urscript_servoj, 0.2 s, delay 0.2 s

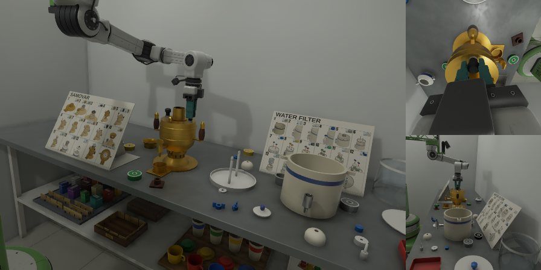R joints -7 78 96 105 -77 -87 -20, 616 -311 242, 0 0 -100, -98 -19 0, 26. Torso joints 508. Base. Camera -313 -831 469, 86 42 -28, 46 -88 9
servoj([-0.1281, 1.3647, 1.6751, 1.8350, -1.3469, -1.5254, -0.3423])
rq_move(186)
set_torso([0.508])
set_base([0.000, 0.000, 0.0000])

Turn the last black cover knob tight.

servoj([-0.1249, 1.3965, 1.7158, 1.8376, -1.3587, -1.4773, 0.2471])
rq_move(255)
